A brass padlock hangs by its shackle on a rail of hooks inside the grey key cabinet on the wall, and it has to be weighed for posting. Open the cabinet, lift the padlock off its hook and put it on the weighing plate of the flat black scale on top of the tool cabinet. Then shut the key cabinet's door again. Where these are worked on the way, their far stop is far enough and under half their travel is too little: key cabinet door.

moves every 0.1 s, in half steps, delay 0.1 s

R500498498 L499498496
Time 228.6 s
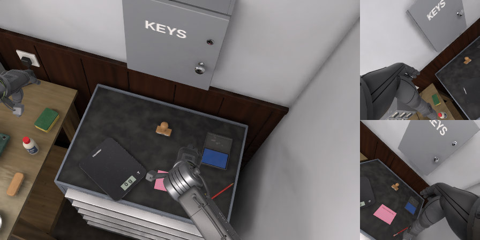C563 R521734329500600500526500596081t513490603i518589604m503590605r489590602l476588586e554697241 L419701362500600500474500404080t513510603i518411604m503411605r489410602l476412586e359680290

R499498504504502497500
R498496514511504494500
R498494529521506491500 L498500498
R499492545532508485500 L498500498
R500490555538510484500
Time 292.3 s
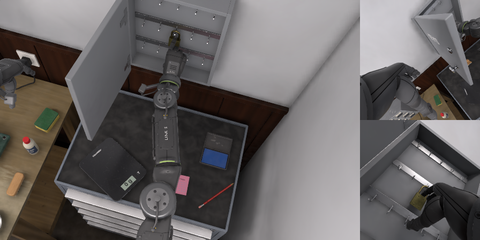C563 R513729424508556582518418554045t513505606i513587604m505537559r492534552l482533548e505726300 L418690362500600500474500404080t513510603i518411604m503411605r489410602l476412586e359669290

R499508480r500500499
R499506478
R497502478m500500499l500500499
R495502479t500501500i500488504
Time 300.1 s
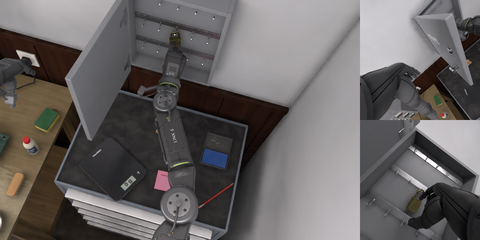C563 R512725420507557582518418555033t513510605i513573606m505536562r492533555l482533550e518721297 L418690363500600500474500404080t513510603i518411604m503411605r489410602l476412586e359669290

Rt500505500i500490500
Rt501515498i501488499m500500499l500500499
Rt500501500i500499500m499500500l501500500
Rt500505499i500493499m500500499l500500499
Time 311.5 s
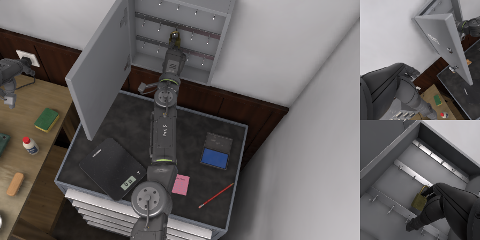C563 R512729424507559581518420557047t512502606i512586605m505537559r492534552l482533548e501725301 L418690362500600500474500404080t513510603i518411604m503411605r489410602l476412586e359669290

R500500488
R500498486e535478493
R500496486e527480490
R502494484e525482494
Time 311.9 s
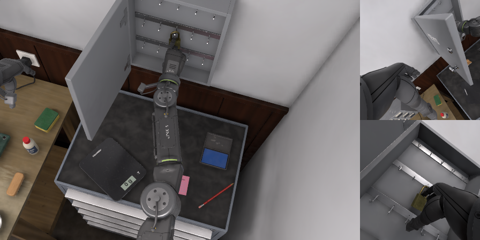C563 R512728424507559581518420557046t512502606i512585605m505537559r492534552l482533548e508722299 L418690362500600500474500404080t513510603i518411604m503411605r489410602l476412586e359669290

R500494484
R500494486
R498494486t500501500
R500492488498500500500
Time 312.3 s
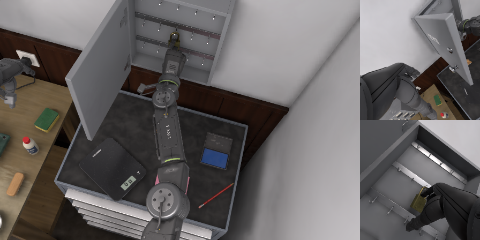C563 R512728422507559580518420557045t512502606i512582606m505537559r492534552l482533548e511720299 L418690362500600500474500404080t513510603i518411604m503411605r489410602l476412586e359669290

R500492488
R500492488t500501500i500493501l501501499
R499492490t500502500i500493501m500500499
R501492492t500503500i500492501r500500499
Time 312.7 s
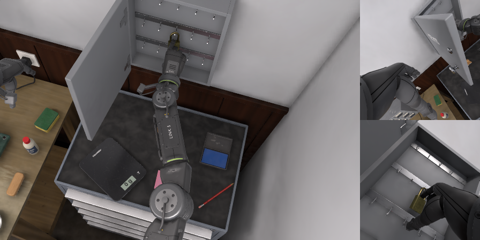C563 R512726422507560580518420558042t512504606i512579606m505537559r492534552l482533547e514718298 L418690363500600500474500404080t513510603i518411604m503411605r489410602l476412586e359669290

R501490494t500503500m500500499
hold
Ri500495501
Rt500498500i501500500
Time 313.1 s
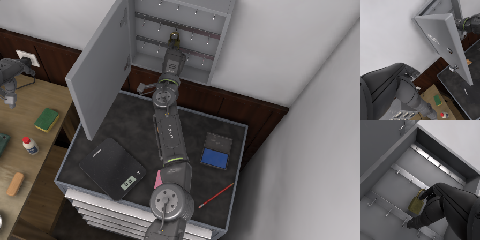C563 R512725421507560580518421558035t512507606i512572607m505537558r492534552l483534547e513717298 L418690362500600500474500404080t513510603i518411604m503411605r489410602l476412586e359669290

Rt500499500i501500500
Rt500494498i500507498m500500504r500499504l500499503
Rt500500498i499501498
Rt500502498i499497498
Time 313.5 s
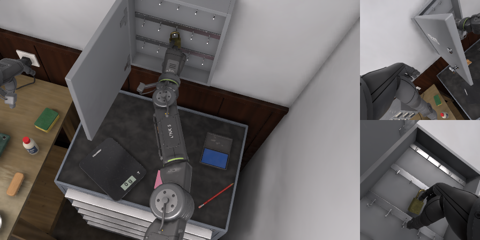C563 R512725421507560580518421558039t512504606i513575607m505536560r492534553l482533548e513717298 L418690362500600500474500404080t513510603i518411604m503411605r489410602l476412586e359669290

Rt500507499i500493499l500500501
Rt500509500i500491500
Rt501516499i501485499m500500499r500501499l500500499
Rt501500500i500499500m500500501r500501500l500500501
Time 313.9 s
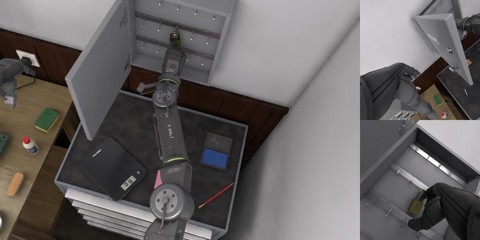C563 R512725421507560580518421558030t512510604i513568605m505537562r492533555l482533550e513717298 L418690362500600500474500404080t513510603i518411604m503411605r489410602l476412586e359669290

Rt500501500i500499500
Ri500503500m500500501l500500501
hold
Rt500498500i500502500
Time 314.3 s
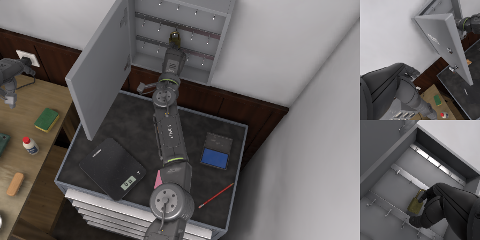C563 R512725421507560580518421558023t513515605i513564605m505537563r492534555l482533550e513717298 L418690362500600500474500404080t513510603i518411604m503411605r489410602l476412586e359669290

Rt500492500i500508500
R501498492t500487500i500513500
Rt500483500i500517500
R500500490t500482499i500515500
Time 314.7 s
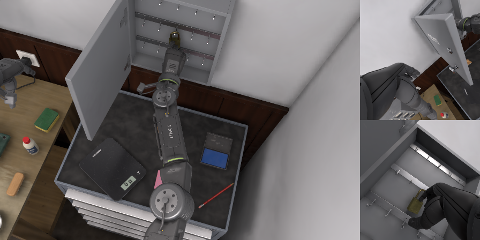C563 R512725421507560580518421558037t513506605i513573605m505537563r492534555l482533550e514717298 L418690362500600500474500404080t513510603i518411604m503411605r489410602l476412586e359669290

R500502490t500486498i500513498
R500502488
R500502490t500497499
R500502490
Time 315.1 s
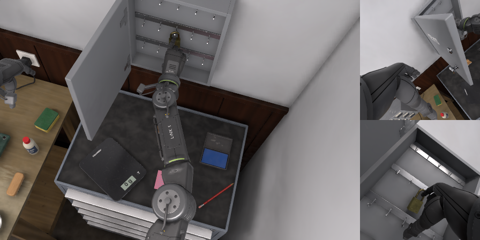C563 R512725421507560580518421558060t513490603i513589604m505537563r492534555l482533550e515717297 L418690362500600500474500404080t513510603i518411604m503411605r489410602l476412586e359669290

R500502490
R500502490
R500502490
R501502492
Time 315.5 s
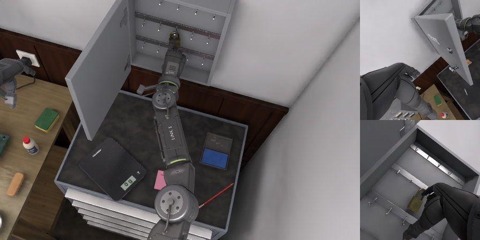C563 R512726420507560580518421558061t513489603i513589604m505537563r492534555l482533550e517717296 L418690362500600500474500404080t513510603i518411604m503411605r489410602l476412586e359669290

R501504492
hold
R501504492
R501504492
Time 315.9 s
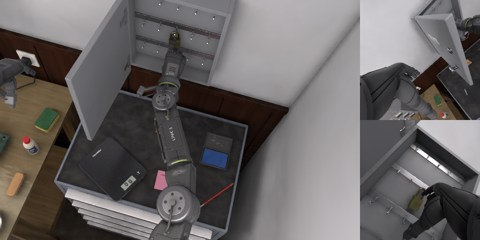C563 R512727420507560580518421558061t513489603i513589604m505537563r492534555l482533550e517717296 L418690362500600500474500404080t513510603i518411604m503411605r489410602l476412586e359669290

hold
R501502492
R501502494
hold
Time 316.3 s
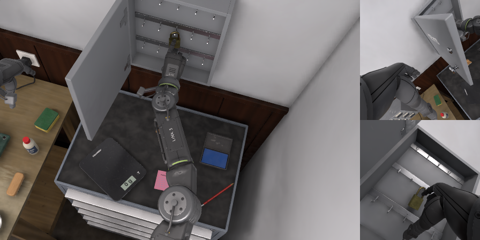C563 R512727419507560580518421558061t513489603i513589604m505537563r492534555l482533550e518717296 L418690362500600500474500404080t513510603i518411604m503411605r489410602l476412586e359669290

R502502502
R503500510
R504500516
R505500518
